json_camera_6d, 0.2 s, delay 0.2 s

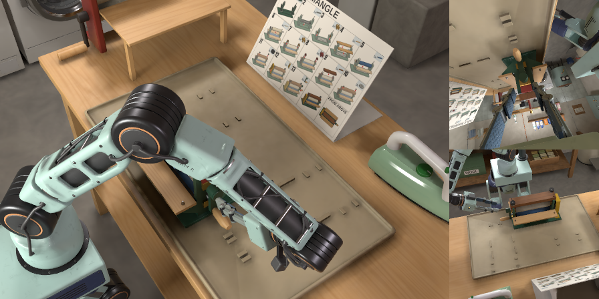R 22 107 1143, -48 -20 86, -83 42 -36, 45. Base. Camera 1112, 0 -66 -75
{"arm": {"position": [0.022, 0.107, 1.143], "rotation": [0.290, 0.884, 0.368, -0.830, 0.423, -0.363], "gripper": 0.045}, "base": [0.000, 0.000, 0.000]}

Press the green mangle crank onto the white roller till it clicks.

{"arm": {"position": [0.030, 0.107, 1.123], "rotation": [0.283, 0.884, 0.371, -0.830, 0.420, -0.367], "gripper": 0.045}, "base": [0.000, 0.000, 0.000]}
